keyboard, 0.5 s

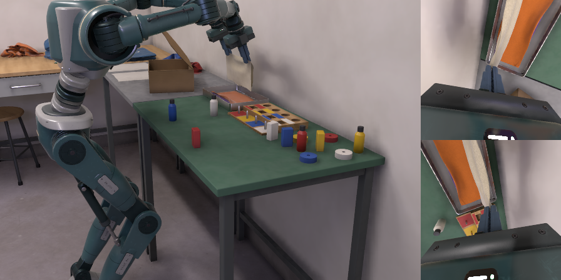R 142 330 1853, 34 93 14, 86 -37 35, 2. L 74 327 2028, 34 93 14, -86 37 -36, 2. Base. Camera 1305, 0 34 94, 100 1 0

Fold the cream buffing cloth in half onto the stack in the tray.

R> d31 f19 w19 i1 l2 z2 L> d30 f18 w20 i1 l3 x2
